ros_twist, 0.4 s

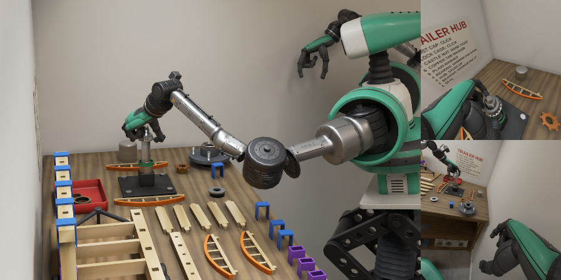R 328 -262 1126, -6 25 -97, 97 25 1, 36, tips 15 11 125, 15 82 126, 7 44 74, -10 40 66, -22 39 59. L 658 279 1001, 2 -38 -93, -100 -9 1, 35, tips 15 -13 110, 15 -81 111, 6 -44 67, -10 -41 59, -22 -41 53. Base. Camera -154 1719 1541, 37 -88 -31, -92 -40 2

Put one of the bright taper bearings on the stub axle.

right_twist: {linear: {x: 0.000, y: 0.000, z: 0.000}, angular: {x: 0.00, y: 0.00, z: 0.00}}
right_gripper: {position: 0.037}
right_thumb: {thumb_x: 0.000, thumb_y: 0.000, thumb_z: 0.000}
right_index: {index_x: 0.000, index_y: 0.000, index_z: 0.000}
right_middle: {middle_x: 0.000, middle_y: 0.000, middle_z: 0.000}
right_ring: {ring_x: 0.000, ring_y: 0.000, ring_z: 0.000}
right_little: {little_x: 0.000, little_y: 0.000, little_z: 0.000}
left_twist: {linear: {x: 0.000, y: 0.000, z: 0.008}, angular: {x: 0.00, y: 0.00, z: 0.00}}
left_gripper: {position: 0.036}
left_thumb: {thumb_x: 0.000, thumb_y: 0.000, thumb_z: 0.000}
left_index: {index_x: 0.000, index_y: 0.000, index_z: 0.000}
left_middle: {middle_x: 0.000, middle_y: 0.001, middle_z: 0.012}
left_ring: {ring_x: 0.000, ring_y: 0.000, ring_z: 0.008}
left_little: {little_x: 0.000, little_y: 0.002, little_z: 0.008}
cmd_vel: {linear: {x: 0.000, y: 0.000}, angular: {z: 0.000}}
